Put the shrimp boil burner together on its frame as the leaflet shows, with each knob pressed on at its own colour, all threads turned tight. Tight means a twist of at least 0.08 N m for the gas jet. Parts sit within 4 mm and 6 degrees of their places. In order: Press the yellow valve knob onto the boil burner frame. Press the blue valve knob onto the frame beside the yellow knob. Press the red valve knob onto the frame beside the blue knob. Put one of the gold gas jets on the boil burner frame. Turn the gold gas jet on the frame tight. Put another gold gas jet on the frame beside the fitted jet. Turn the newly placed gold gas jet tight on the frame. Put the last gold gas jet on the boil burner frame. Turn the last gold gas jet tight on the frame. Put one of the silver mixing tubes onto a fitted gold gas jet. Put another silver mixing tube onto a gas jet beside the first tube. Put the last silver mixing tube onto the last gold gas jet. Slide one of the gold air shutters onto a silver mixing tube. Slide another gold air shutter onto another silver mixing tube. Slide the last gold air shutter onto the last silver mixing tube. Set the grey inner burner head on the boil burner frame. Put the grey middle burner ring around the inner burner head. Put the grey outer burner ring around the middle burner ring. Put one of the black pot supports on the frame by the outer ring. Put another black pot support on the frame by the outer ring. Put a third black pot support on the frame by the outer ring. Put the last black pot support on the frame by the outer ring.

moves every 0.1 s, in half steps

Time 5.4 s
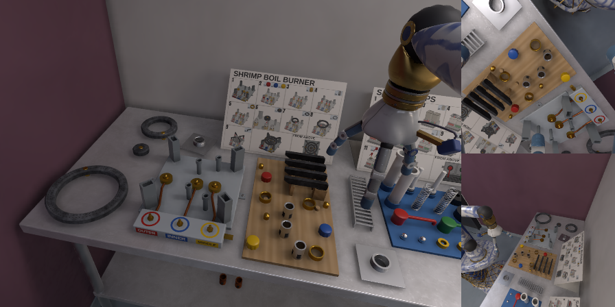C539 R569590354500600500401500484142t500418647i571541647m429541647e569539274

hold
B501502499
B503508496
B507517492
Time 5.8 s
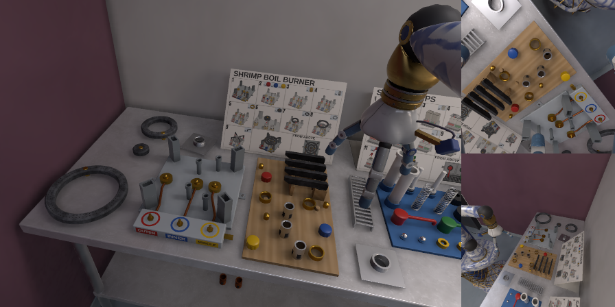C539 R568590355500600500401500485142t500418647i571541647m429541647e567539274

B510526488
B513534485
B516540482
B520547478
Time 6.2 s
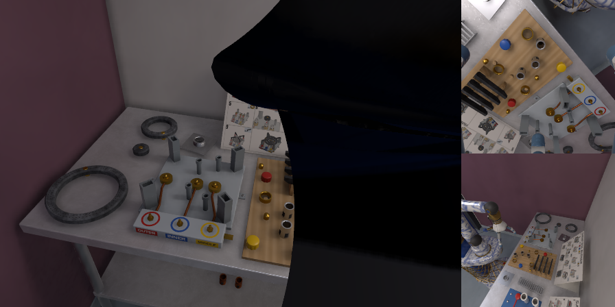C539 R557590359500600500401500489142t500418647i571541647m429541647e554539277

B522553475
B524558473
B526561472
B527564471
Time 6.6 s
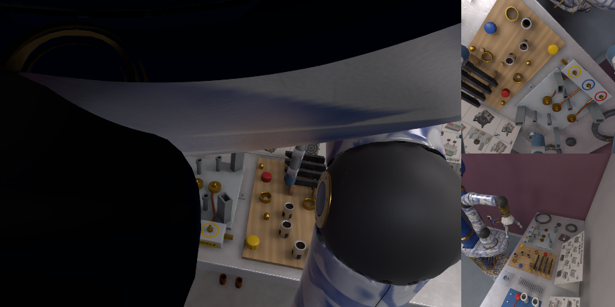C539 R538590366500600500400500497142t500418647i571541647m429541647e530539285

B527565470
B527566469
B527565470
B526563471
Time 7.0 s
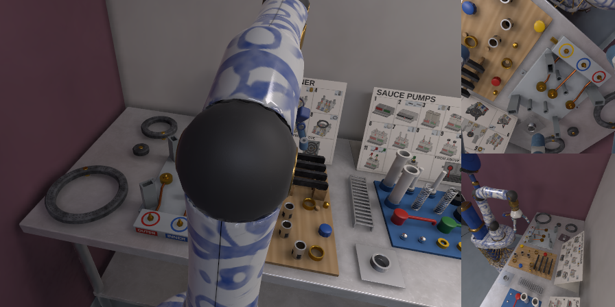C539 R519590376500600500400500506142t500418647i571541647m429541647e504539296

B525560472
B523555474
B521549477
B518543480
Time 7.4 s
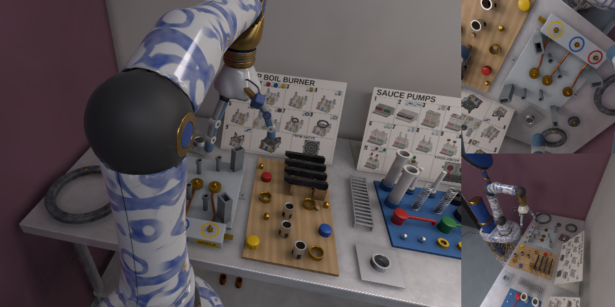C539 R505590386500600500401500514142t500418647i571541647m429541647e482539307

B515537483
B511529487
B508521491
B505512494
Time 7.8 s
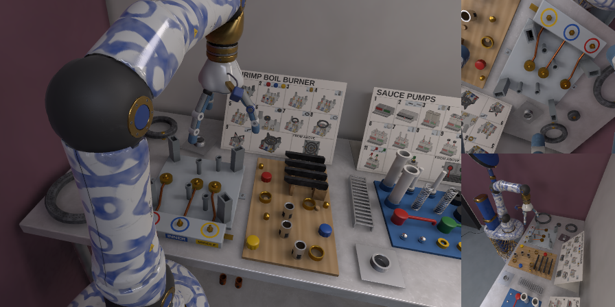C539 R497590391500600500402500517142t500418647i571541647m429541647e471539314

hold
hold
hold
hold
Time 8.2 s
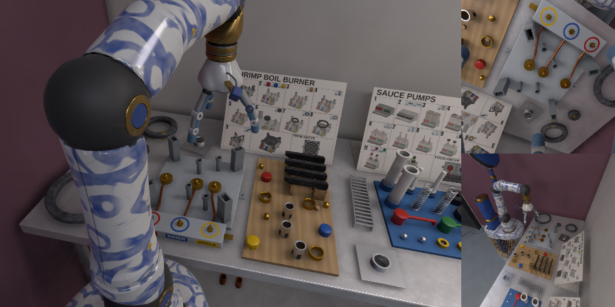C539 R497590391500600500402500518142t500418647i571541647m429541647e470539315

hold
hold
R520502482t500504500i496498500m504498500
R544510463t500510500i492495500m508495500
R568528442t500512500i490494500m510494500
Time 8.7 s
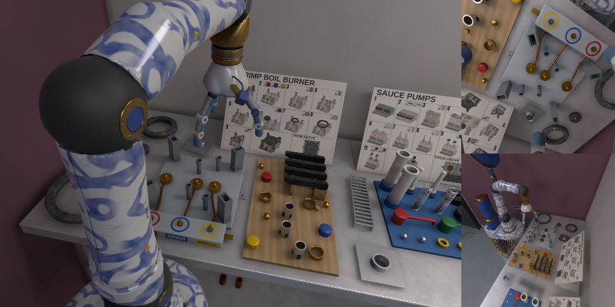C539 R502591387500600500402500518138t500423647i566538647m434538647e470539313

R579550433t500510500i491495500m509495500
R575574435t500507500i491495500m509495500
R565596447t500505500i491495500m509495500
R550612458t500505500i491495500m509495500
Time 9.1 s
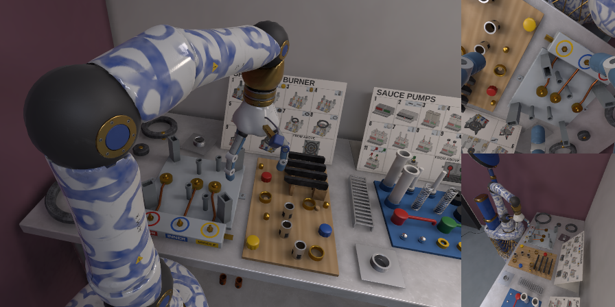C539 R517606374499600500402499518112t500434647i555532647m445532647e469539309

R537620468t500506500i491495500m509495500
R526626477t500507500i491495500m509495500
R518630484t500508500i491495500m509494500
R513630489t500508500i490494500m510494500
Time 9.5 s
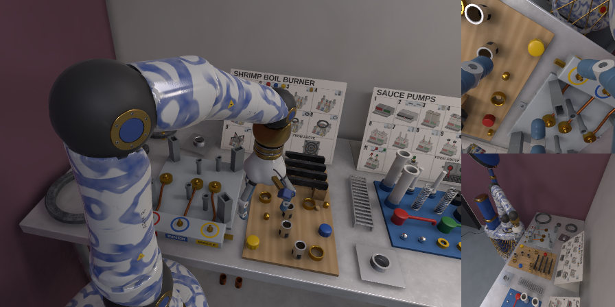C539 R524633369499600500402499518091t500442647i544526647m456526647e473539314

R507624493t500508500i490494500m510494500
R504600498t500508500i490494500m511494500
R502568500t500508500i489494500m511494500
R500536500t500511500i495497500m505497500
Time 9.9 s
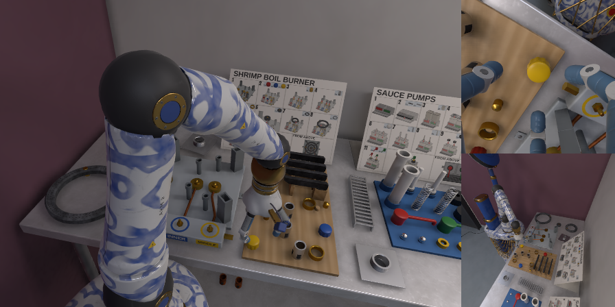C539 R525655368499600500402499518065t500452647i533519647m468518647e480540324

Rt500512499i495497499m505497499
Rt500513500i497498500
R500500500t500503499i493496498m507496498
Rt500512496i481489493m519489493
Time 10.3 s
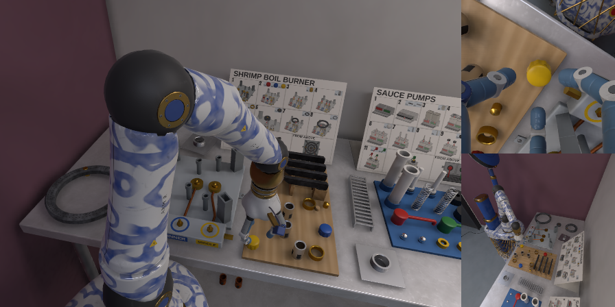C539 R525656368500600500402500518048t500466647i527516647m473515646e480540325

R500502500t500501500i499499500m501500500
R498516502t500511498i492495497m507496497
R496532504t500498502i510506503m490506503
R496544504500500498500i507504502
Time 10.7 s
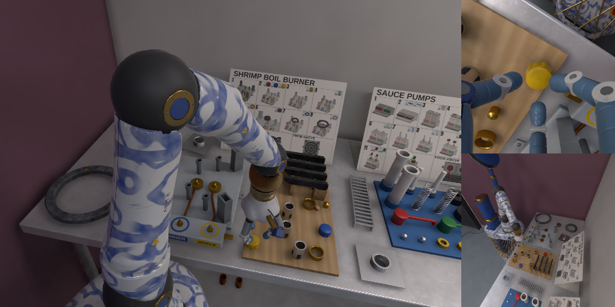C539 R525659368500600500402500518031t500473645i519511644m481511644e482541327

R498546504
R498538502
R498526500
R500512500m500500501
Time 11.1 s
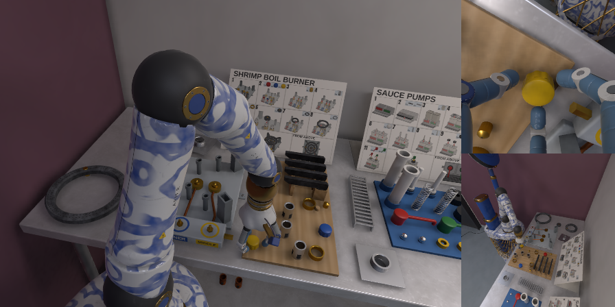C539 R524668369500600500402501518045t500469647i526515646m473516646e485543333

hold
R500500500
hold
Rt500503500i498499500m503498500
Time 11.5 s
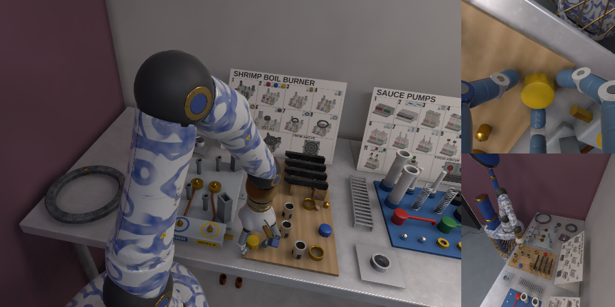C539 R524668369501600500402501518045t500469647i526515646m473515647e485543333

Rt500508500i493496500m505497500
Rt500510500i492495500
Rt500505500i496498500m505497500
Rt500504500i496498500m505497500
Rt500504499i495497498m506497498
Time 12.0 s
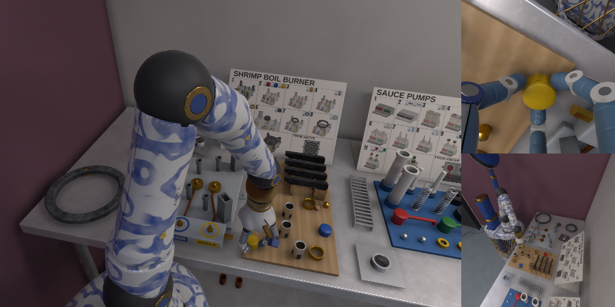C539 R524668369501600500402501518031t500477647i520512647m479512647e485543333

Rt500512495i485492493m514492493
Rt500517491i478488487m521488487
R500496500t500512494i484491492m515491492
R500478500t500509496i487493494m512492494
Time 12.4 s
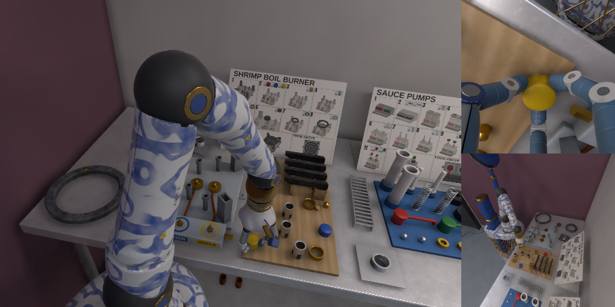C539 R524668369501600500402501518027t500480646i519510646m480512646e485543333

R493456495
R470438479t500510496i486493494m514491494
R442434466500502502500t500511495i485492492m515491492
R413452473500504502500t500513494i483491491m517490491
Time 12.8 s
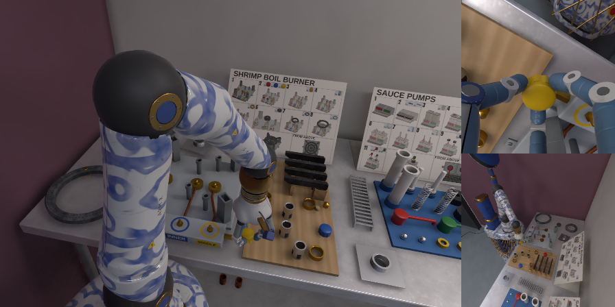C539 R518656365501600501402501518027t500479646i519510646m480512646e476539320

R397476493498504502500t500515493i481490490m519489489
R403496531498504502500i480490489m520488489
R420508561498504502500
R448520560t500516493i479490489
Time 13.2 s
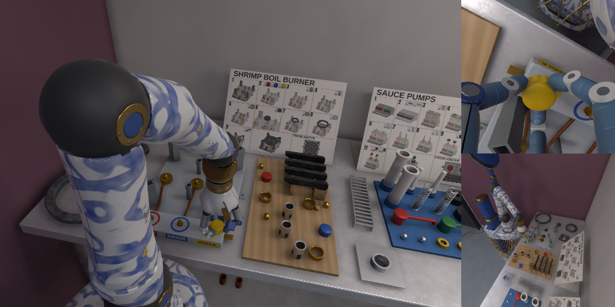C539 R498654370501600500402501521027t500480646i519510646m480512646e471539314

R472524537
R490518517
Rt500513494i483492491m517489491
Rt500510496i486494494m513491494
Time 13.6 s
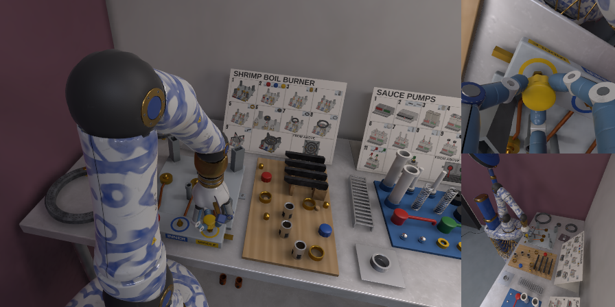C539 R495658375500600499402500522027t500480646i519510646m480512646e473539320

hold
Rt500510496
R500504500i487494494m514492493
R502510500
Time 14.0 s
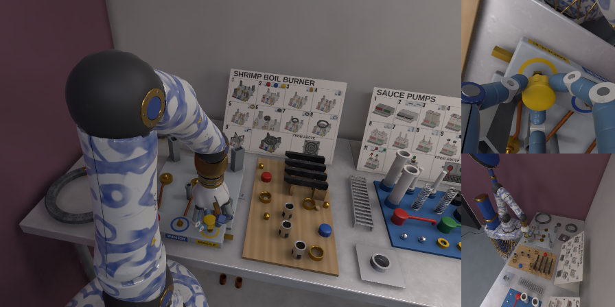C539 R495658375500600500402500522027t500479646i518510646m479512646e473539320

R502514500
R500516500
R500518500
R500520500t500509496i488494494m513492494
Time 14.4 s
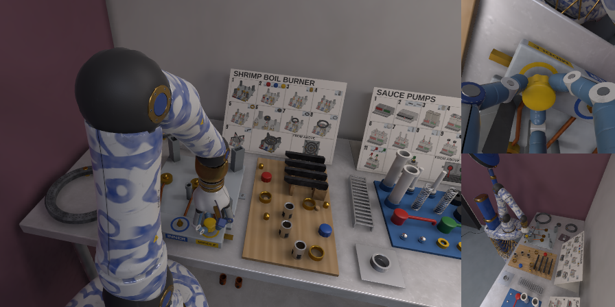C539 R495661375500600500402500522027t500479646i519510646m480512646e474539323

R500518500
R498518500
R498524500t500512495i484492493m516490492
R500526500t500516492i479489489m521488488
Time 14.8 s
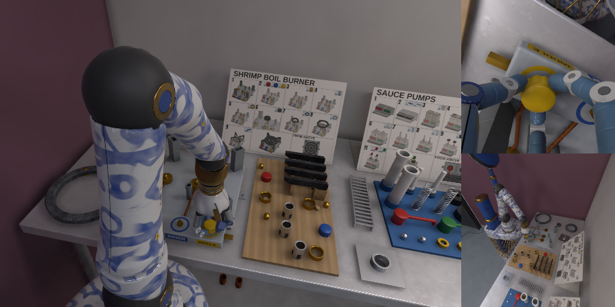C539 R495664375500600500402500522027t500479646i519509644m480511645e475540325

R500524500t500522489i474486484m527485484
Rt500523488i471485482m529484482
R498516500t500525486i469483479m532482479
R498506500t500526485i468483478m533481478
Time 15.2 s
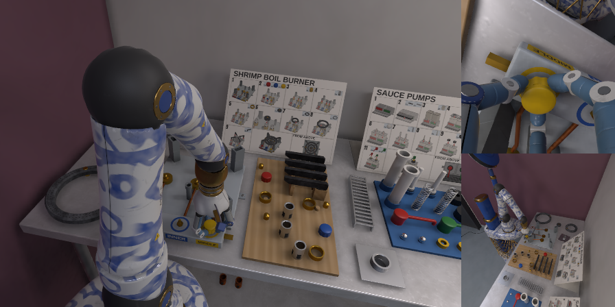C539 R495664375500600500402500522026t500480645i518509644m480511644e475540325

R500498500t500527485
R500492500m533481477
R500490500
Rt500523487i471485481m530483480
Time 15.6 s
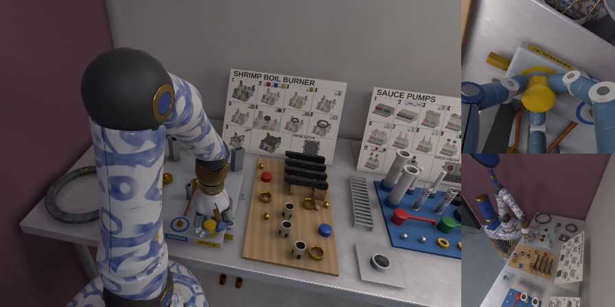C539 R495663375500600500402500522026t500480645i518509645m480511645e474540324

Rt500525486i469484478m532482478
Rt500524486i470484479m531482479
R500500500t500524487i470484480m531483480
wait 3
Rt500520490i474486484m527485484
Rt500509497i488494495m512493495
Rt500499500i500500501m500500501
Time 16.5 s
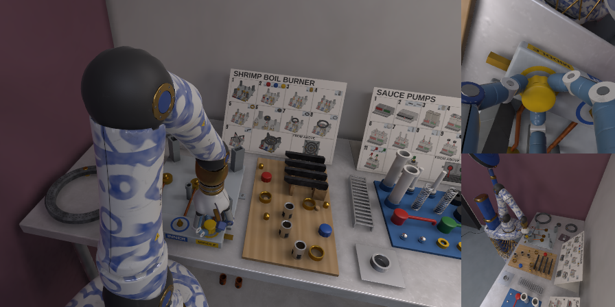C539 R495663375500600500402500522027t500479646i519509645m480512645e474540324

Ri501500500m499500500
Rt500499499i501501499m499501499
Rt500499499i501501499m499501499
Rt500496500i504502500m497502500
Rt500493501i506504501m494504501
Ri505504501m495503501
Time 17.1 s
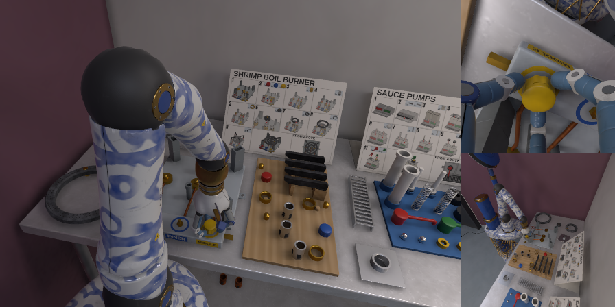C539 R495663375500600500402500522035t500475645i522511645m476513645e474540324

Rt500496501m498501501
R500498500i502502501
R500476500t500499500
R500446502t500499500
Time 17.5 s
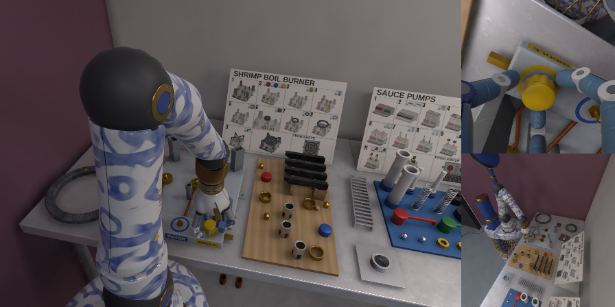C539 R495661375500600500402500522045t500470647i526515646m473515647e474539323

R510416501
R527400503
R565418505
R601450507
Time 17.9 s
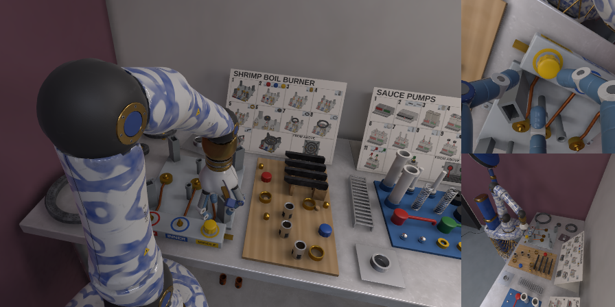C539 R502643375500600501402500522045t500469647i527515647m473515647e470538313

R624480510
R628494508
R630500508
R632500508
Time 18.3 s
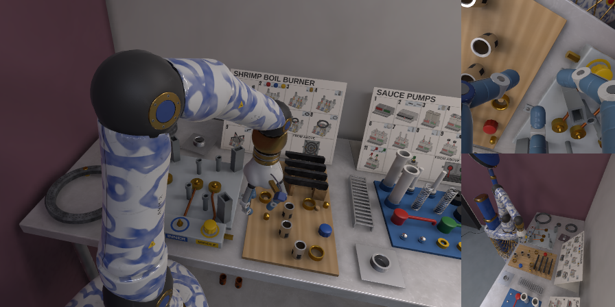C539 R528640377499600500402499521045t500469647i527515647m473515647e479540324

R632502510
R632502508
R634502507
R632506508
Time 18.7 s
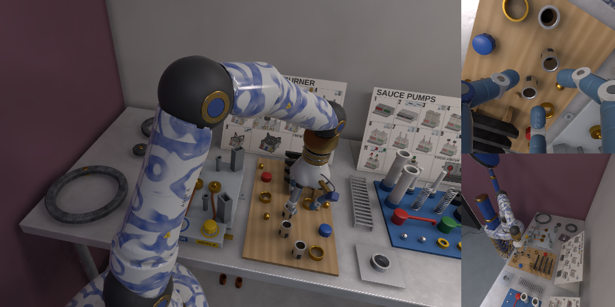C539 R556640379499600500402499521045t500469647i527515647m473515647e494546337

R616532507
R595560508
R559570504
R524564501
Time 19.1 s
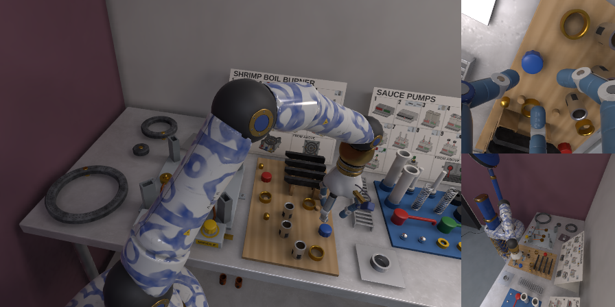C539 R575650381499600500402499521045t500469647i527515647m473515647e509557346

R504540500
hold
hold
hold
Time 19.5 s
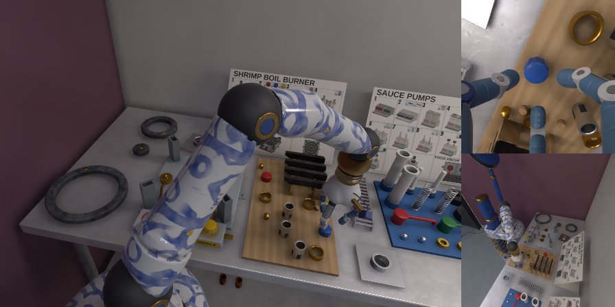C539 R576655381500600500402500522045t500469647i527515647m473515647e510558347

R500518502
R502536502
R502548502
R502550502
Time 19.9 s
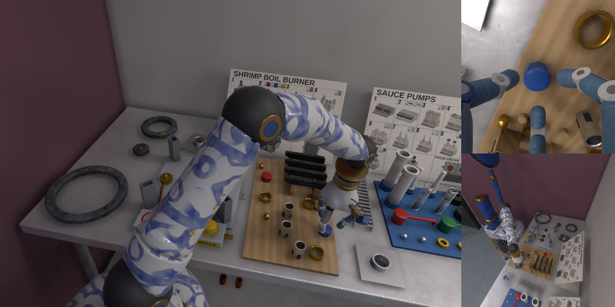C539 R576662381500600500402500522045t500469647i527515647m473515647e512560348

R500542502
R500530500
hold
R500504500
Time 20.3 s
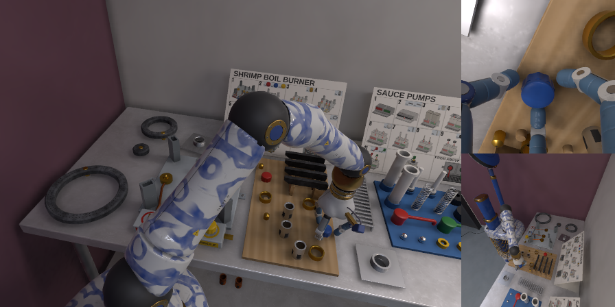C539 R576668381500600500402500522045t500469647i527515647m473515647e515563349

hold
hold
Rt500503500i497499500m502499500
Rt500508500i492496500m507496500
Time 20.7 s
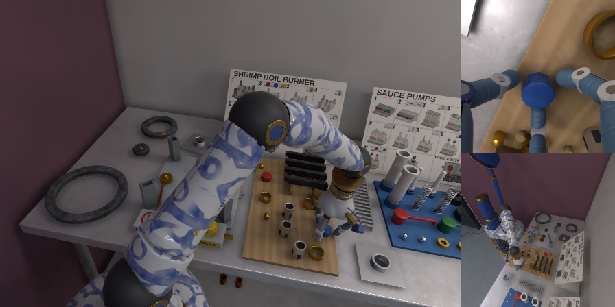C539 R576668381500600500402500522043t500471647i526515647m474515647e515563350

Rt500503499i496498499m504498499
Rt500513495i483490493m517490493
Rt500503500i497498500m503499500
Rt500499500i499500500
